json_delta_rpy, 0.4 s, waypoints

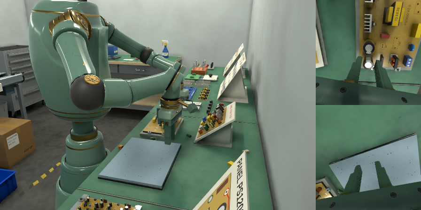R 381 -324 901, 0 0 -100, -44 -90 0, 31. L 450 50 858, 1 -1 -100, -87 50 -1, 29. Base. Camera 296 -1138 1306, 5 95 -32, 100 -5 0

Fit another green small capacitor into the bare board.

{"right": {"position": {"x": 55.2, "y": 111.2, "z": -25.4}, "rotation": {"roll": -0.1, "pitch": -0.2, "yaw": -17.2}}, "left": {"position": {"x": -9.8, "y": 29.2, "z": 35.1}, "rotation": {"roll": 0.0, "pitch": 0.2, "yaw": 0.0}}}
